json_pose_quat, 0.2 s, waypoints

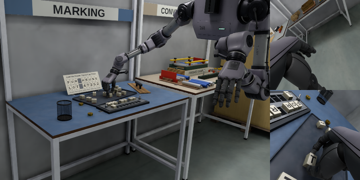R 339 -593 32, 0 -1 -100, 94 35 0, 13, tips 14 26 124, 22 65 125, 5 44 72, -11 40 64, -27 37 58. L 380 330 260, 1 0 -100, -91 -42 -1, 96, tips 15 12 123, 26 -105 124, 5 -106 125, -16 -106 122, -40 -102 103. Base. Camera 1109 854 501, -54 -80 -26, -83 55 5
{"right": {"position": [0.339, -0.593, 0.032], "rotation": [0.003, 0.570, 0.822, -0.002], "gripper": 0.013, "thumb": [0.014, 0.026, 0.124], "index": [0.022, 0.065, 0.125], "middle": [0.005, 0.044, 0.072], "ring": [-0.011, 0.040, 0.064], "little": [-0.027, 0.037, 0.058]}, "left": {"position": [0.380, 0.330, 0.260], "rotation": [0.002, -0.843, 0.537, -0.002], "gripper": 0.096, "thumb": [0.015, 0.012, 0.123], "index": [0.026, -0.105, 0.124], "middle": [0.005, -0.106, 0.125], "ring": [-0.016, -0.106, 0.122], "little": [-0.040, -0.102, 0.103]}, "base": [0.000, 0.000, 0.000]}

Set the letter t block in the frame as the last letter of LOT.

{"right": {"position": [0.339, -0.593, 0.034], "gripper": 0.000, "thumb": [0.016, 0.040, 0.120], "index": [0.021, 0.053, 0.122], "middle": [0.005, 0.044, 0.069], "ring": [-0.011, 0.040, 0.061], "little": [-0.027, 0.037, 0.055]}}
